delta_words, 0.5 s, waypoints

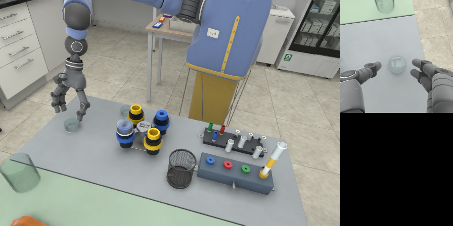R -354 570 645, -17 93 -33, -89 0 45, 77, tips 0 -50 176, 15 50 178, -15 49 178. Base. Camera 1549, 6 64 76, 100 -9 0

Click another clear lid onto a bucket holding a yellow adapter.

R left 3 down 16 away 1 tipaway 0 open 1t500499500i500501500m500500500 B499500499
